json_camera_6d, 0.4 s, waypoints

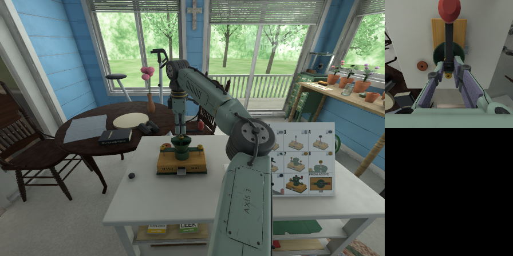R -52 2 670, 0 87 50, 4 50 -87, 21. Base. Camera 551, 0 -87 -50
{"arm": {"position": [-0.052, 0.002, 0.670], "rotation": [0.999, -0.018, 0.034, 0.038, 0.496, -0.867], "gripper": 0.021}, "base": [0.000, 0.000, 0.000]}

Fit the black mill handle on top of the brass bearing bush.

{"arm": {"position": [-0.052, 0.017, 0.679], "rotation": [0.999, -0.019, 0.034, 0.039, 0.496, -0.867], "gripper": 0.000}, "base": [0.000, 0.000, 0.000]}
